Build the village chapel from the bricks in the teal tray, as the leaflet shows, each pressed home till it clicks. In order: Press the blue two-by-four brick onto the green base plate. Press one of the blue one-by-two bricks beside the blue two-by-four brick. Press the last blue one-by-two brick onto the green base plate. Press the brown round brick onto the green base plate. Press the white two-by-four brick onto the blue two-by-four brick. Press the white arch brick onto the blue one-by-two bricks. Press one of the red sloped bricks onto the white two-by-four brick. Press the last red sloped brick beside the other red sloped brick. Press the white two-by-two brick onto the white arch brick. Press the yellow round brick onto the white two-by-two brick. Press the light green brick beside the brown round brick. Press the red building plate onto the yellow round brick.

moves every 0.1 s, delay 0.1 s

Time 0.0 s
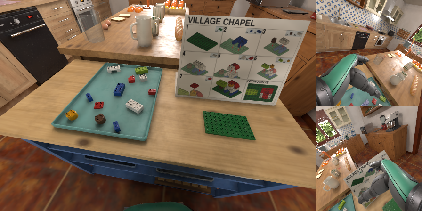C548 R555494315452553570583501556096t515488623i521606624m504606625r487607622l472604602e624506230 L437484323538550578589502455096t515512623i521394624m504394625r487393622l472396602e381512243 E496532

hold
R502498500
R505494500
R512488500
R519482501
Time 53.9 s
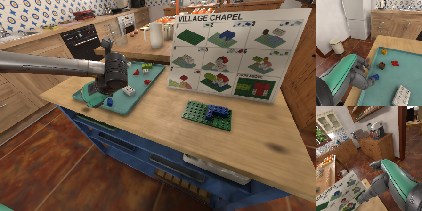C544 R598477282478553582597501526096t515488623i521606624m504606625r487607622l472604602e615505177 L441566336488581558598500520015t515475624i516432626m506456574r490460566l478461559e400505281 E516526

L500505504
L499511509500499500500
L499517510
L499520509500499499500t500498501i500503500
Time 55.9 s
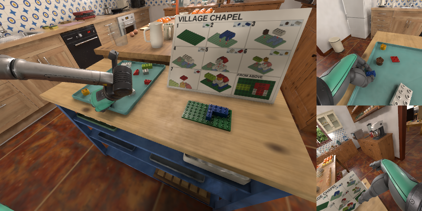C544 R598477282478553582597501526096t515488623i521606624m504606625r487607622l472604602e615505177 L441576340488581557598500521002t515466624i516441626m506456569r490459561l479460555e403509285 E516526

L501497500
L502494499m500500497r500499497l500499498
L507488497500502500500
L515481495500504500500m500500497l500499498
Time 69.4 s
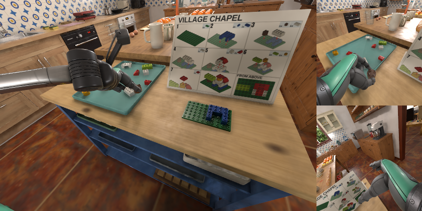C543 R598478283478553582597501526096t515488623i521606624m504606625r487607622l472604602e615505177 L476560337548581533556501417014t515474624i517434625m507455562r490457556l478459551e387519273 E516526

L550501487500513499500
L549503486500512500500t504476492
L549505487500512500500e532489523
L549508488500513499500e533489520
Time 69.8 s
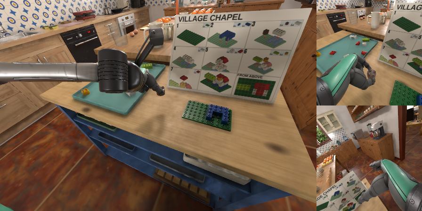C544 R598477282478553582597501525096t515488623i521606624m504606625r487607622l472604602e615504177 L498560331553581524540501408014t515474624i517434625m507455562r490457556l478459551e399513284 E516526

L547511488500513499500
L541515489500511499500
L534518491500510499500
L523518494500507500500
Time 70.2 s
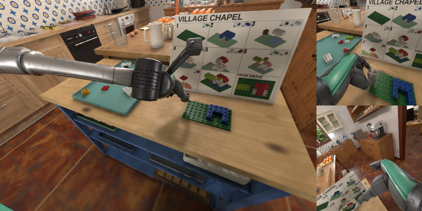C544 R598477282478553582597501525096t515488623i521606624m504606625r487607622l472604602e615504177 L519565326557581514523500403014t517474624i517434625m507455562r490457556l478459551e413511292 E516526

L513515497501505500500
L505510499
L501505499
hold
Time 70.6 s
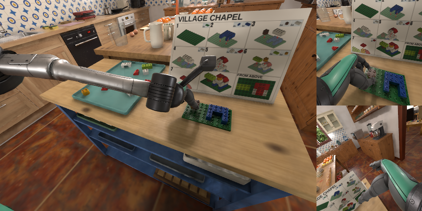C544 R598477282478553582597501526096t515488623i521606624m504606625r487607622l472604602e615504177 L526572324558581509515501401014t517474624i517434625m507455562r490457556l478459551e419513296 E516526

hold
hold
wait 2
L499502500
L498505500
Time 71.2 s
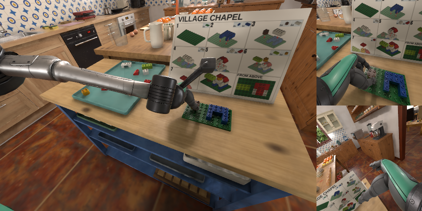C544 R598477282478553582597501526096t515488623i521606624m504606625r487607622l472604602e615505177 L526572324558581510515501401014t517474624i517434625m507455562r490457556l478459551e419514296 E516526

L499506499
L500505499
L500504499
L500503499
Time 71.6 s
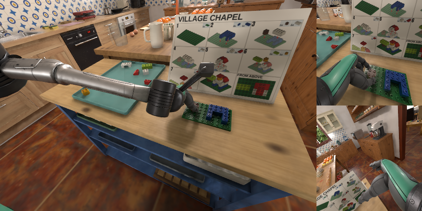C544 R598477282478553582597501526096t515488623i521606624m504606625r487607622l472604602e615505177 L526575324558581510515501401014t517474624i517434625m507455562r490457556l478459551e419515296 E516526

L499502499
L498501501
L499501502
L500501502500499500500
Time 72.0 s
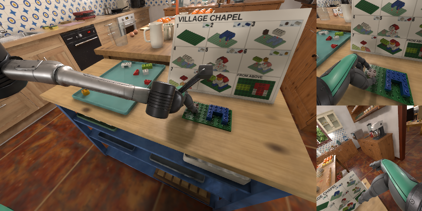C544 R598477282478553582597501526096t515488623i521606624m504606625r487607622l472604602e615505177 L525575324558581510515501401014t517474624i517434625m507455562r490457556l478459551e419515296 E516526

L502501501
L502501500
L501504499
L500506499
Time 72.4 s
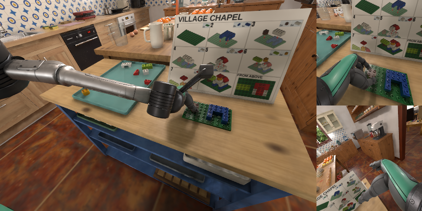C544 R598477282478553582597501526096t515488623i521606624m504606625r487607622l472604602e615505177 L526575324558581510516501401014t517474624i517434625m507455562r490457556l478459551e420516296 E516526

L499509499
L500512499t500476492
L500511499
L500510499
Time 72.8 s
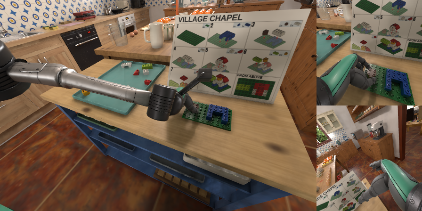C543 R598477282478553582597501526096t515488623i521606624m504606625r487607622l472604602e615505177 L526577324559580511516502401014t518473624i517433625m507455562r490457556l478459551e420517297 E516526

hold
hold
L500507500e503499501
L500504500t499483495i501518494e503496500
L500503499t500494499i500506499
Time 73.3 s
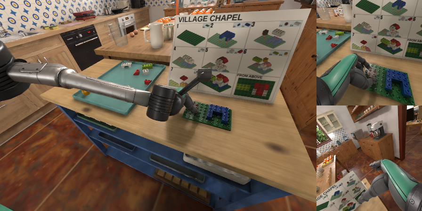C543 R598477282478553582597501526096t515488623i521606624m504606625r487607622l472604602e615505177 L525576324559580511516502401014t519473624i517433625m507455562r490457556l478459551e420516297 E516526

L500502499t500501500i500499500
L500502499i501499500
Lt500502500i501499500
Lt500502500i500499500
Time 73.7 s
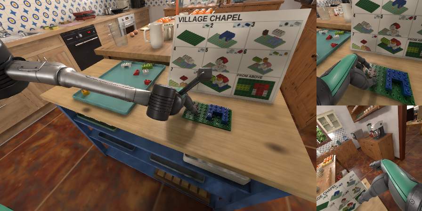C543 R598477283478553582597501526096t515488623i521606624m504606625r487607622l472604602e615505177 L525577324558581510516501401017t519475624i517431626m507455562r490457556l478459551e420516296 E516526

Lt500504500i500497500
Lt500503500i500497500
Lt499502500m500501502r500501502l500500502
L500499500t498501500i499499500m500501507r500502504
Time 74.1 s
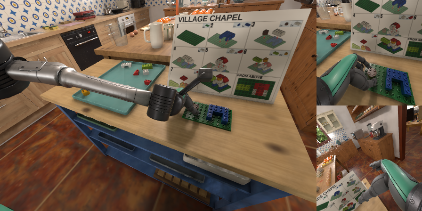C543 R598477282478553582597501526096t515488623i521606624m504606625r487607622l472604602e615505177 L525577324558581510516501401022t519479624i517428626m507455562r490457556l478459551e420516297 E516526

L500496500t497501500i498500500m500502507r500501503l501502505
L498491501500499500500t498503500i498498500m499501507r500501506l500501503
L493483503500497500500m499500505l500500503
L486477506500496500500t499502500i499497500r500501505l500500503
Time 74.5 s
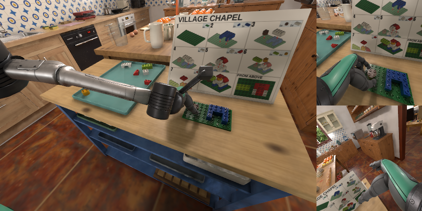C543 R598477283478553582597501526096t515488623i521606624m504606625r487607622l472604602e615505177 L525575324558581510516501401023t516480624i516427626m507457570r490459561l478460556e420515296 E516526

L475474510500494500500t499505500i500494500l500500502
L466475514500491499500t499502500i500498500m500500501
L458481517500490499500t500506500i500494500l501501501
L453487520500490500500t500502500i500498500e466501478
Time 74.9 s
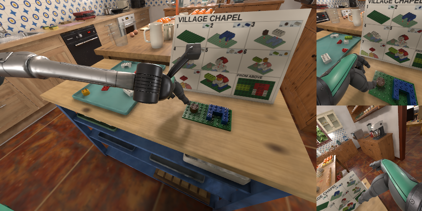C543 R598477283478553582597501526096t515488623i521606624m504606625r487607622l472604602e615505177 L515565328557580516526501403030t515484624i515422626m506457573r490460566l478460558e410512291 E516526

L451492521500489500500t500507500i500493500
L451494521500489500500t500502500i500498500
L450498521500489500500t500507500i500494500
L450500521500489499500t500509500i500491500
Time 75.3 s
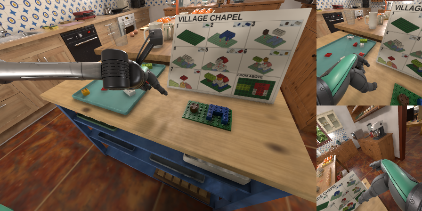C544 R598477282478553582597501526096t515488623i521606624m504606625r487607622l472604602e615505177 L494560338555580525540501409038t515490624i515416626m506457574r490460566l479461559e396515281 E516526

L450502521500489500500
L451504521500490500500t500505500
L453507521501490500500e484513481
L455509519501490500500e487510483
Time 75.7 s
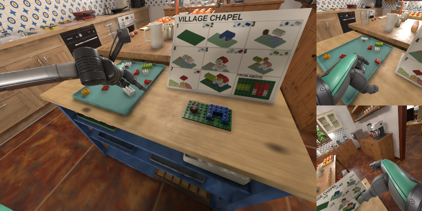C544 R598477282478553582597501526096t515488623i521606624m504606625r487607622l472604602e615505177 L472561347551579533554500416051t515498624i515408626m506457574r490460566l479461559e385522271 E516526

L463510515500491500500
L472510511500493500500
L484508507500496500500
L492504504501498500500
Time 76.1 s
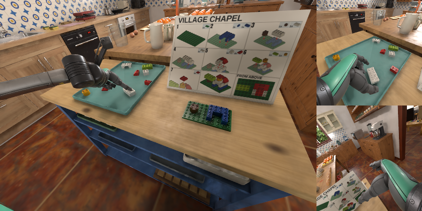C543 R598478283478553582597501526096t515488623i521606624m504606625r487607622l472604602e615505177 L456566354547579539564500423052t515499624i515407626m506457574r490460566l479461559e381527266 E516526

hold
L500500500500499500500
hold
L500500500
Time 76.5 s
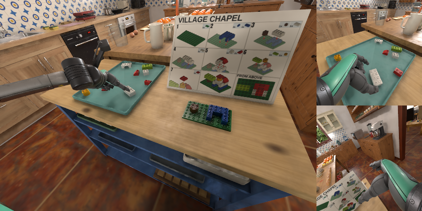C543 R598478283478553582597501526096t515488623i521606624m504606625r487607622l472604602e615505177 L454567356546579541566500425052t515499624i515407626m506457574r490460566l479461559e381527265 E516526

hold
hold
L504504503
L508510506
L509517507
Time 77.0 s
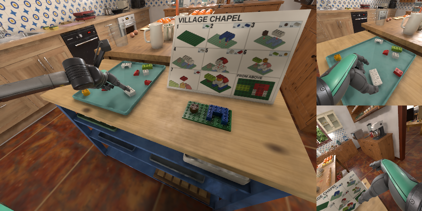C543 R598478283478553582597501526096t515488623i521606624m504606625r487607622l472604602e615505177 L455568356546579541566500425052t515499624i515407626m506457574r490460566l479461559e381527266 E516526

L508520506t500497500i500501500
L505516504t500495500i500503500
L502510501i500503500
L500505500i500503500
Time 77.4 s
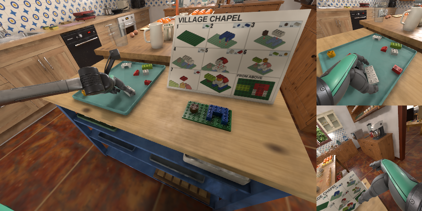C543 R598478283478553582597501526096t515488623i521606624m504606625r487607622l472604602e615505177 L458575359546579541566500425048t515497624i515409626m506457574r490460566l479461559e384527270 E516526

Lt500496500i500503500
Lt501485500i501513500m500500498r500499498l500500499
Lt500497500i500503500m500500501r499500500l500500501
Lm500500501l500500501
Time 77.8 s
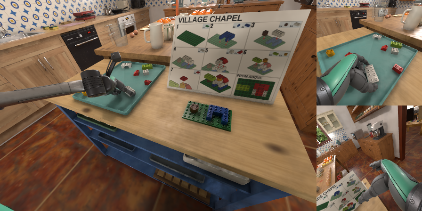C543 R598478283478553582597501526096t515488623i521606624m504606625r487607622l472604602e615505177 L458577359546579541566500425039t515490625i515415626m506457573r490460565l479461559e384527271 E516526

Lt500488499i500513499m500500499r500500499l500500499
Lt502474497i502525497m500500497r500500497l501500497
Lt503468494i503531494m500500497
Lt502469494m500500497r500500497l501499497
Lt502467493i503532493m500500497r500500497
Lm500500497l500500498
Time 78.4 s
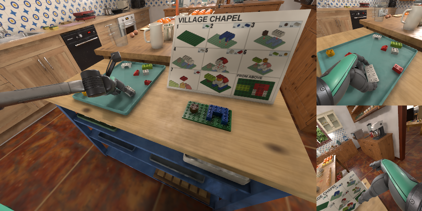C543 R598478283478553582597501526096t515488623i521606624m504606625r487607622l472604602e615505177 L458577359546579541566500425036t515488624i515416625m506457570r490460562l479461556e384527271 E516526

Lm501500497r500500497l500500498
L500499499t503469493i503531494m501500497l500500498
L500496499t502471494i502529495m500500497r500499497l500499498
L503490498t502473495i502527496m500500497l500499498
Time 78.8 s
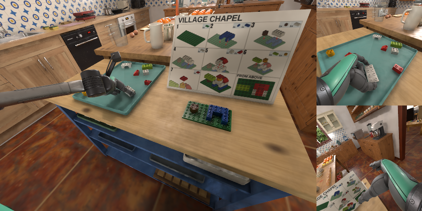C543 R598478283478553582597501526096t515488623i521606624m504606625r487607622l472604602e615505177 L458577359546579541566500425036t515488625i516416625m507457566r490460559l479460553e384527271 E516526

L509482496500498500500t502475496i502525496m500499498
L517475492500497500500t502476496i502524497r500499499l500499499e508487510
L528473487500496500500t502477497i502523497m500499499e515482517
L537474483500495500500m500499499r500498499e523478522
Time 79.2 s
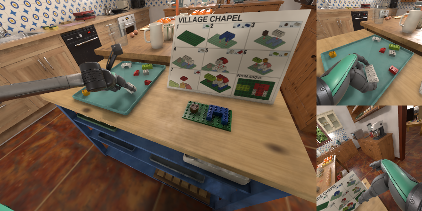C543 R598478283478553582597501526096t515488623i521606624m504606625r487607622l472604602e615505177 L462569357545579542568500427037t515488624i515416626m507456563r490459557l478459551e386524272 E516526

L544478480500494500500t502475496i502525496e532476528
L548483479500494500500t502473495i502526496e539476530
L550488477500494500500t502469494i502530494e543477529
L550491477500494500500
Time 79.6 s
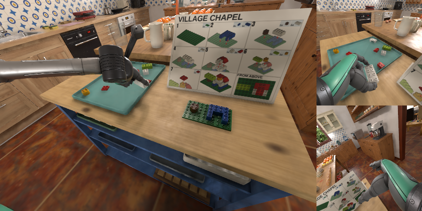C544 R598477282478553582597501525096t515488623i521606624m504606625r487607622l472604602e615505177 L479560349541579546574501433038t515489624i516416626m507455563r490457556l478458551e398514283 E516526

L551493477499494500500i503531494
L551495477499495500500t503469494i503530495
L551497477500495500500t502470494i502529495
L551499476500494500500e561493512
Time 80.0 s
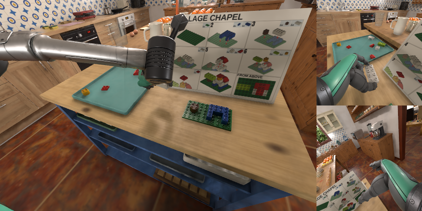C544 R598477282478553582597501525096t515488623i521606624m504606625r487607622l472604602e615504177 L501556338537579549580500440037t515489624i516416626m507455563r490457556l478458551e421507294 E516526

L551500476500494500500t503471494i502528495e563486503
L551503476500495500500t503472495i503527496e565480493
L550506477500495500500t502473495i502526496e564485488
L548509477500495500500t501474495i502525496e560500489
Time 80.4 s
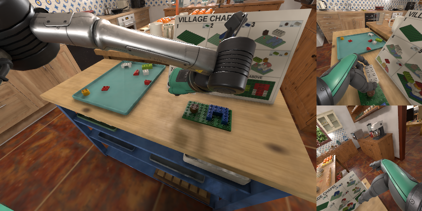C543 R598477283478553582597501525096t515488623i521606624m504606625r487607622l472604602e615505177 L523557328532579553585501447037t516488624i515416625m507455563r490457556l478458551e449501296 E516526

L543513480500495499500t501475496e550516494
Re501501500 L537518483500495499500t501476496i502524497e542532499
L526519488500497500500i502523497e529536502
L516517492500498500500e517530502
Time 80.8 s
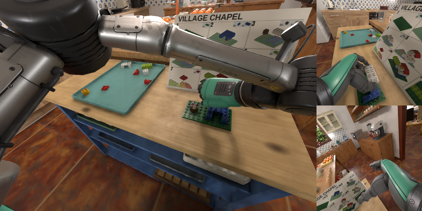C544 R598477282478553582597501525096t515488623i521606624m504606625r487607622l472604602e615504177 L542563320527579555589501455038t515489624i515416625m507455563r490457556l478458551e472507293 E516526

L507512496e508520502
L502506499e502511502
Li503524497
hold
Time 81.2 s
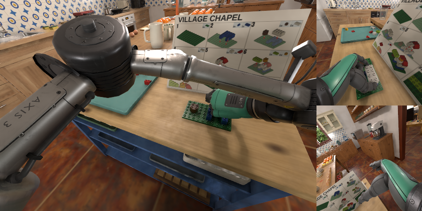C543 R598477283478553582597501526096t515488623i521606624m504606625r487607622l472604602e615505177 L546568318526579556590501457038t515489624i515416625m507455563r490457556l478458551e477517293 E516526

hold
Lt501474496i501526496
Lt501472495i501527495
hold
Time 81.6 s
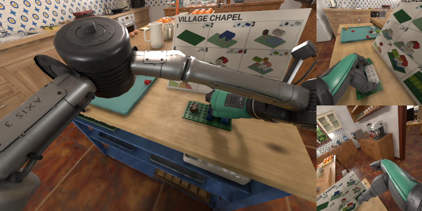C543 R598477282478553582597501526096t515488623i521606624m504606625r487607622l472604602e615505177 L546568318526579556590501456038t515489624i516416626m507455563r490457556l478458551e477517293 E516526

hold
L500502500500499500500t502474495i503525496
L501504501500498500500t502475496e503510501
L501506500t501476496i502524497e502513502
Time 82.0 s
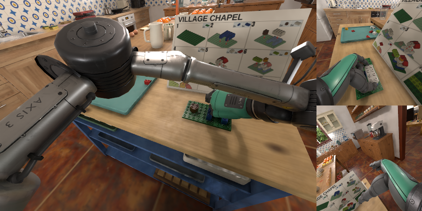C544 R598477282478553582597501526096t515488623i521606624m504606625r487607622l472604602e615505177 L546569318526579556590501457038t515489624i515416625m507455563r490457556l478458551e477517293 E516526

L500506500e501511502
L500503500e500507501
L501502499e501504500
L500503499t502474496i502526496e500501500
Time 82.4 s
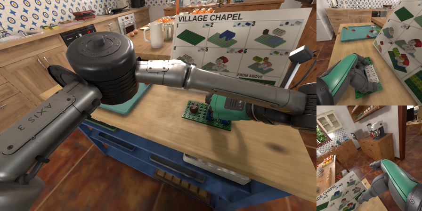C544 R598477282478553582597501526096t515488623i521606624m504606625r487607622l472604602e615505177 L547571318525579556591501458038t515489624i515416625m507455563r490457556l478458551e477521294 E516526

L499503499t502472495i503529495
L498503500t501471494
L499503502t501470494i502530494
Li501529495
